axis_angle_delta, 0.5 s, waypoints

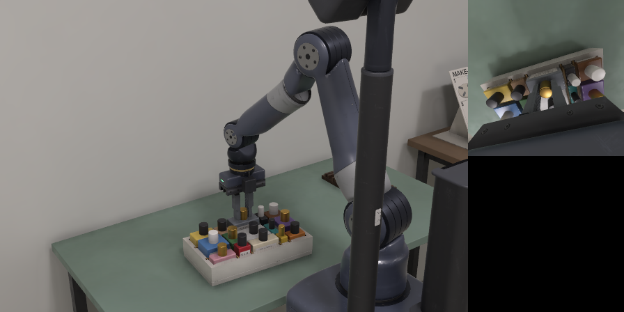R 447 88 99, 0 0 -100, -7 -100 0, 23. Base. Camera -799 908 899, 77 -49 -39, -55 -84 -2

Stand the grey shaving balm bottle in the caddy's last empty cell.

position: 0.0 0.0 -1.2; rotation: -0.05 1.00 0.00 0.4; gripper: 0.0
base: 0.0 0.0 0.0
